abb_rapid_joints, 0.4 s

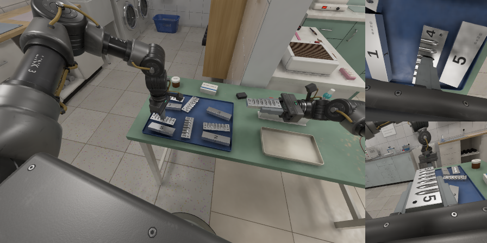R joints 74 28 -85 54 -34 76 -135, 614 -101 162, -26 97 0, 97 26 0, 40. L joints 105 35 -126 104 -60 6 -111, 514 291 31, 0 0 -100, -100 -5 0, 0. Torso joints 675. Camera 120 28 565, 59 24 -77, 38 -93 0
T_ROB_R: MoveAbsJ [73.8,27.8,-85.3,54.3,-33.7,75.9,-135.5], vmax, fine, tool0;
T_ROB_R: g_MoveTo 39.8;
T_ROB_L: MoveAbsJ [105.0,35.1,-126.3,103.8,-60.4,5.7,-111.1], vmax, fine, tool0;
T_ROB_L: g_MoveTo 0.0;
Set_torso [674.6];

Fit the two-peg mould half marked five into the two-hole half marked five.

T_ROB_R: MoveAbsJ [73.8,27.6,-85.3,54.1,-33.7,76.0,-135.4], vmax, fine, tool0;
T_ROB_R: g_MoveTo 29.7;
T_ROB_L: MoveAbsJ [104.1,33.6,-126.5,98.8,-60.0,7.5,-114.5], vmax, fine, tool0;
T_ROB_L: g_MoveTo 1.1;
